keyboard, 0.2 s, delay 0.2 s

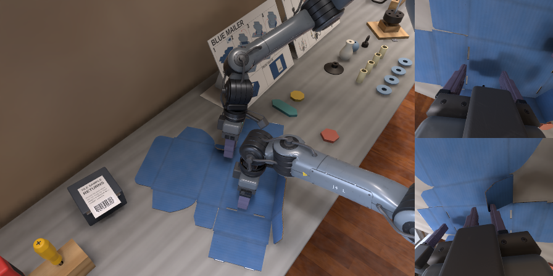R 66 773 625, -8 97 -23, 26 25 94, 30. L 107 791 482, -4 100 1, 28 1 96, 77. Base. Camera 1625, -1 75 66, 100 1 0

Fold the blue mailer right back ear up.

R> d18 f14 s6 i6 j2 z48 L> d26 r21 s25 j2 x62
